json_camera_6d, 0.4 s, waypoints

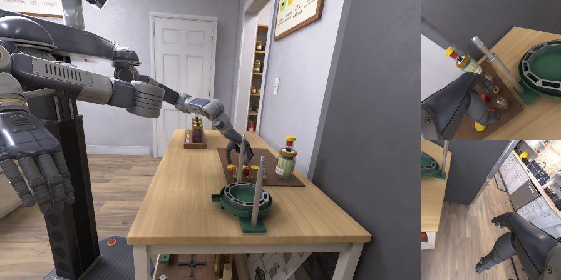R -290 87 352, -5 96 28, 87 18 -46, 96, tips 15 -12 123, 21 106 124, 4 106 125, -13 107 122, -28 104 102. L 115 90 823, -5 96 28, -100 -6 4, 51, tips 15 -14 124, 24 -79 126, 6 -79 125, -10 -40 66, -22 -39 59. Base. Camera 406, 5 -96 -28
{"right": {"position": [-0.290, 0.087, 0.352], "rotation": [0.491, -0.223, 0.842, 0.870, 0.179, -0.459], "gripper": 0.096, "thumb": [0.015, -0.012, 0.123], "index": [0.021, 0.106, 0.124], "middle": [0.004, 0.106, 0.125], "ring": [-0.013, 0.107, 0.122], "little": [-0.028, 0.104, 0.102]}, "left": {"position": [0.115, 0.090, 0.823], "rotation": [-0.052, 0.277, -0.959, -0.997, -0.061, 0.037], "gripper": 0.051, "thumb": [0.015, -0.014, 0.124], "index": [0.024, -0.079, 0.126], "middle": [0.006, -0.079, 0.125], "ring": [-0.010, -0.040, 0.066], "little": [-0.022, -0.039, 0.059]}, "base": [0.000, 0.000, 0.000]}

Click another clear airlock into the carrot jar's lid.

{"right": {"position": [-0.290, 0.087, 0.352], "rotation": [0.491, -0.222, 0.843, 0.870, 0.179, -0.459], "gripper": 0.096, "thumb": [0.015, -0.012, 0.123], "index": [0.021, 0.106, 0.124], "middle": [0.004, 0.106, 0.125], "ring": [-0.013, 0.107, 0.122], "little": [-0.028, 0.104, 0.102]}, "left": {"position": [0.114, 0.108, 0.829], "rotation": [-0.053, 0.277, -0.959, -0.997, -0.062, 0.037], "gripper": 0.042, "thumb": [0.015, -0.019, 0.125], "index": [0.024, -0.074, 0.126], "middle": [0.006, -0.075, 0.126], "ring": [-0.010, -0.040, 0.066], "little": [-0.021, -0.039, 0.059]}, "base": [0.000, 0.000, 0.000]}
